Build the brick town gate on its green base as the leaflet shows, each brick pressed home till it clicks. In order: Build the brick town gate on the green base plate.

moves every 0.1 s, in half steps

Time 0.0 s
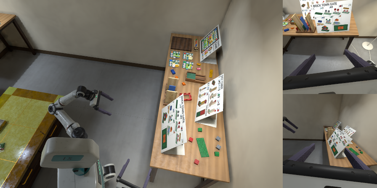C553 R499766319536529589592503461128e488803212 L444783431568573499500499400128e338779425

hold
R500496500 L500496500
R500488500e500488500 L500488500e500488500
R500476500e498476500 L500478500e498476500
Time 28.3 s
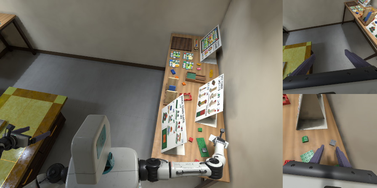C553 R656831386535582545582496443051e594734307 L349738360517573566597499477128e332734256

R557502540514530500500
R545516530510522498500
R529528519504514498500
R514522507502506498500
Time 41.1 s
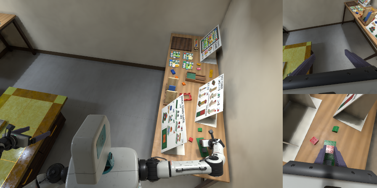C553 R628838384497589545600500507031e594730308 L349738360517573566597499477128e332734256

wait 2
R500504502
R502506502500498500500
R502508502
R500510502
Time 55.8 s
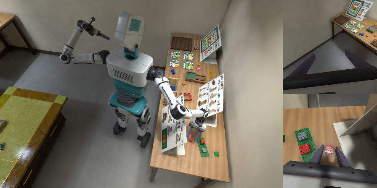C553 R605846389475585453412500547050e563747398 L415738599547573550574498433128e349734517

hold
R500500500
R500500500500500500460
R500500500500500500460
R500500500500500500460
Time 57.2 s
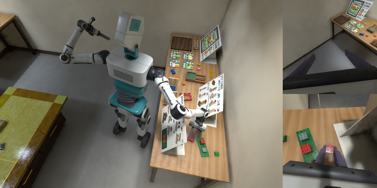C553 R606842389476585453411500545031e563746398 L415738599547573550574499433128e349734517

R513436487502480496500e469456484
R527438475503472493500e478434487
R542456461503468493500e496428498
R553478452501466495500e513438506
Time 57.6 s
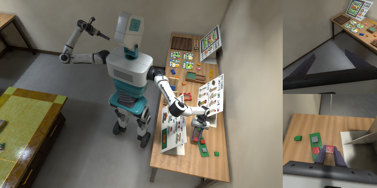C553 R613831383490587451403503525031e559734396 L415738600547573550574499433128e349734517

R557492444499466498500e523454512
R560496440498466504500e522482510
R562504439496466505500e524506509
R556514443494470506500e524518509
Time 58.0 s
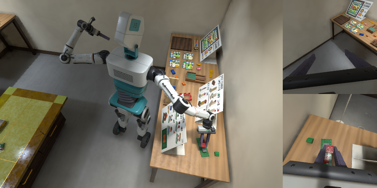C553 R626832370500586449400500500031e564729398 L415738599547573550574499433128e349734517

R536530462495480503500e521522508
R515540486497488499500e515522505
R503528498
hold
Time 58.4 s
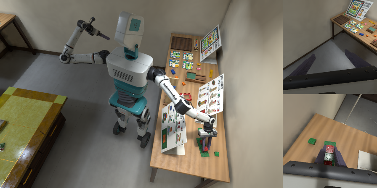C553 R629837366504585447400500492031e568733400 L415738599547573550574498433128e349734517

hold
hold
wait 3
R499504498
R499506498
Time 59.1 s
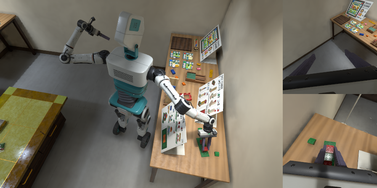C553 R629838366504585447400500493031e568733399 L415738599547573550574499433128e349734517

R502508499
R502510499
R500514500
R500518500
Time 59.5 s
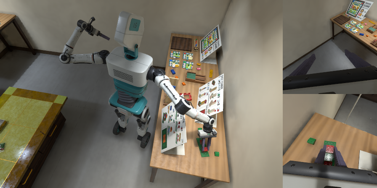C553 R629839366504584447400500493031e569734400 L415738600547573550574498433128e349734517

R500526500
R498526501
R500528500
hold
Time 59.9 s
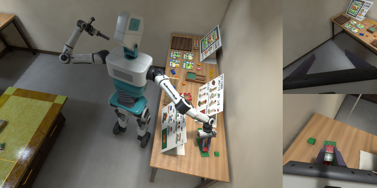C553 R629840366504584445400500492031e570735400 L415739600547573549574498433128e349734517

hold
R498514501
R498502501505500501515
R498500501
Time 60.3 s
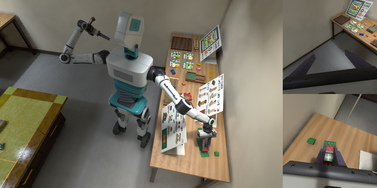C553 R629840366504584447400500492031e569734400 L415738599547573550574499433128e349734517

hold
hold
hold
R500500500
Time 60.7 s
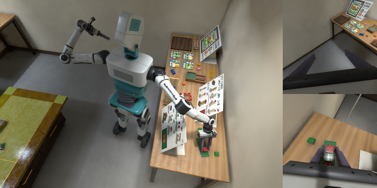C553 R629840366504585447400500492046e569734400 L415738599547573550574499433128e349734517

hold
hold
hold
R503476505500498500504
R509448511501494502500
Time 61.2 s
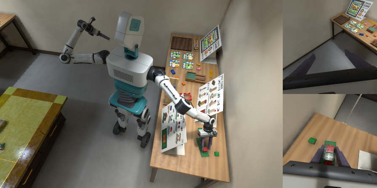C553 R630836367504585448400500491046e568733400 L415738599547573550574499433128e349734517

R515428521504486502500e477460493
R523420535504478502500e472462492
R528414542504472502500
R532414546505468504500
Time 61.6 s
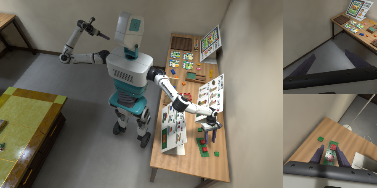C553 R635818375512587452404498474050e563724398 L415738599547573550574499433128e349734517

R533416548505466504500
R533420548504466502500
R531422544503466501500e478474499
R531424544503466501500e478480499
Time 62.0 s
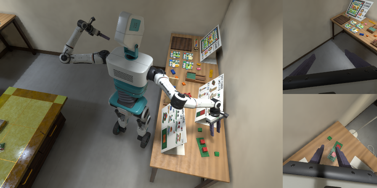C553 R642800385522588458414498449050e558716398 L415738600547573550574499433128e349734517

R530426545503464501500e481480500
R530428545502464499500e484482500
R532428546502466499500e489484502
R532426546499466498500
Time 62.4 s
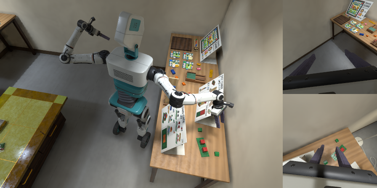C553 R649784395533588467430499428050e555712399 L415738599547573550574499433128e349734517

R532422546499466498500
R533420550498466497500
R534418552498466497500
R534418552498468497500e515506502
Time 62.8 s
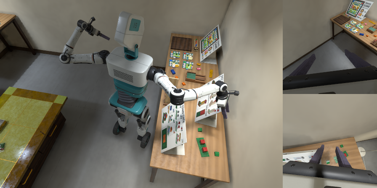C553 R656766406542587475451498413050e555707400 L415738600547573550574499433128e349734517

R534420549498472497500e525524499
R532426546498476497500e534526503
R526440538498484497500e533512508
R517456527e525498511
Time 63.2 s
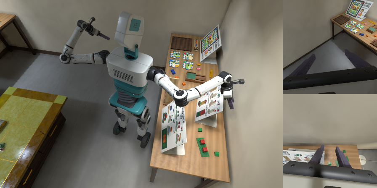C553 R662751416547586480465498406050e562711401 L415738599547573550574499433128e349734517

R509476515499498498500
hold
R502500499
hold
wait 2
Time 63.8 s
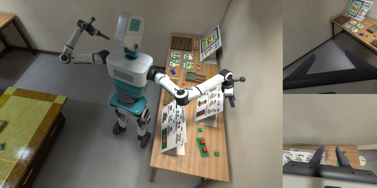C553 R663749417548586480466498406050e563711402 L415738599547573550574499433128e349734517

B503500502
B512500506
B525500513
B538501519
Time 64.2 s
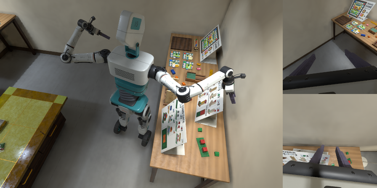C553 R668749428549585482468498405050e567711408 L415738604545573551576499435128e351734519

B548501525
R501500506 L499502503 B556501529
B560502531
B562502531
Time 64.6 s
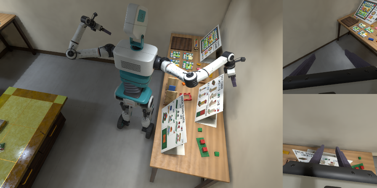C553 R682749469550586486477498403050e583711438 L415738621540573555581499442128e358734530

B560502530
B555501528
B546501524
B536501519
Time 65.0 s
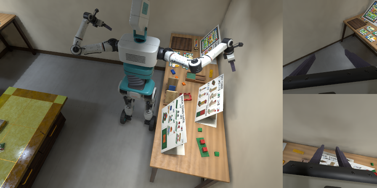C553 R692749507551586490485497401050e597710470 L414738638536573558586498449128e365734542

B525501513
R498498494 L499498498 B512500507
L501498497
hold
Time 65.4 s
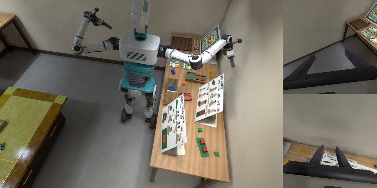C553 R694749515551586491486497401050e600710479 L413738640535573558587498450128e366734545

hold
hold
hold
hold
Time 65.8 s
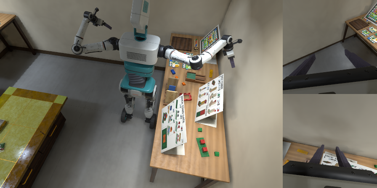C553 R694749515551585491487498401050e600711479 L413738640535573559587499450128e366734545

R501522516500496500500
R504544537499492503500
R506564555498482505500
R507576565498474507500
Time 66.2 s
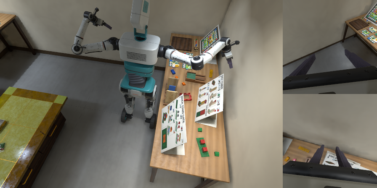C553 R695759524550587495497496400050e603713480 L413738640535573558587498450128e366734545

R507580570498468507500
R505578570498464505500
R505574566495464504500
R506572561494464502500e527524518
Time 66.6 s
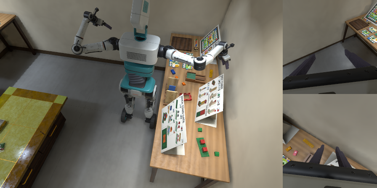C553 R696776539546589505523493403050e609717484 L413738640535573558587498450128e366734545

R505570559494464500500e528524520
R505566558491464499500e526520521
R505564558493464498500e524518521
R505566558495464498500
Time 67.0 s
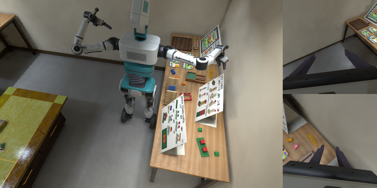C553 R697792552544589512549488413050e615722489 L413738640535573559587499450128e366734545

R504564556496464499500
R504562554499464503500
R503562554506464504500
R503562554508464506500
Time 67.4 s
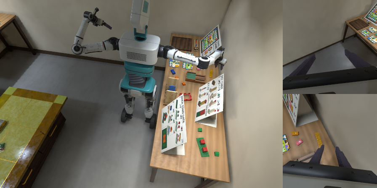C553 R698806564537590524571490430050e621726495 L413738640535573558587498450128e366734545

R502560554510466505500
R500560555512466504500
R498564558513466506500
R501568559514466504500
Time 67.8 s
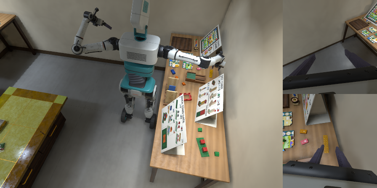C553 R698820576524588541587499450050e626732503 L413738640535573558587498450128e366734545

R502572561513468500500
R500574557510472499500
R502564544506480498500
R505548526503490497500
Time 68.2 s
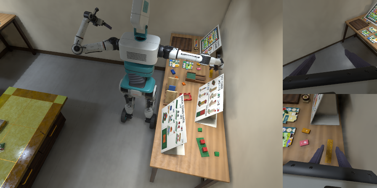C553 R699835587517585550594501467050e632738518 L413738640535573558587498450128e366734545

R502526512501496497500
hold
hold
hold
R500502500
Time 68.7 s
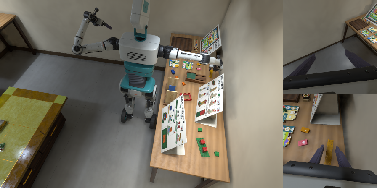C553 R699837588517585550595500468050e633739522 L413738640535573559587499450128e366734545

hold
hold
R499514498
R501530497
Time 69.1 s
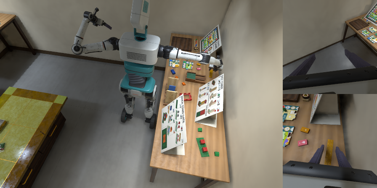C553 R699838588517585550595500467050e633739523 L413738640535573559587499450128e366734545

R501536497
R502536499
R500528500
R499520498
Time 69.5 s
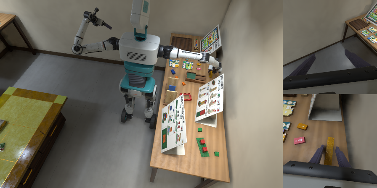C553 R699845588517585550595500468050e634741529 L413738640535573559587499450128e366734545

R500510500
R500504500
hold
R500500500500502500460
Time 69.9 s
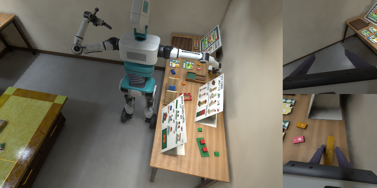C553 R699847587517585550595500468050e634742530 L413738640535573559587499450128e366734545

R500500500500502500460
R500500500500500500460
hold
R500500500500500500467
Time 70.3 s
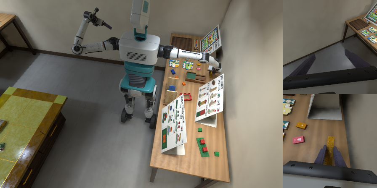C553 R699847587517585550594500467031e634742530 L413738640535573559587499450128e366734545

hold
R500500500
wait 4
R500476500500502500500
R499450498499506503500
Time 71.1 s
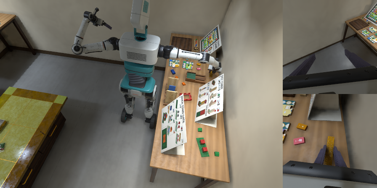C553 R699843587518585549594500466031e634741528 L413738640535573558587499450128e366734545

R499436496497512503500
R497434497497516503500
R498430494494520502500
R499420492492526501500
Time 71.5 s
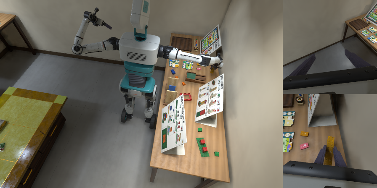C553 R698828587523587544588500453031e631737515 L413738640535573559587499450128e366734545

R501410491491532499500
R499410490493534498500
R496414489493534498500
R494418487496534499500
